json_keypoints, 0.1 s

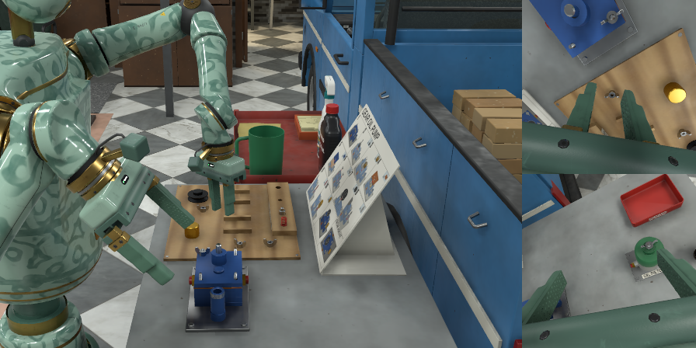R 352 -431 345, 68 -2 -73, -15 -98 -12, 110. L 402 92 136, 6 -2 -100, -70 71 -5, 31. Base. Camera 438 -1152 763, 3 91 -40, 100 -3 1
{"right": {"points": [270.2, -428.3, 432.7, 361.9, -366.7, 352.5, 342.1, -494.3, 337.3]}, "left": {"points": [395.0, 94.0, 256.0, 383.6, 109.9, 134.9, 419.6, 73.8, 137.5]}, "base": [0.0, 0.0, 0.000]}

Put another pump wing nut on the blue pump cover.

{"right": {"points": [270.2, -428.4, 432.7, 361.9, -366.9, 352.4, 342.1, -494.5, 337.4]}, "left": {"points": [412.7, 122.3, 252.6, 394.2, 131.0, 131.2, 445.1, 110.3, 134.4]}}
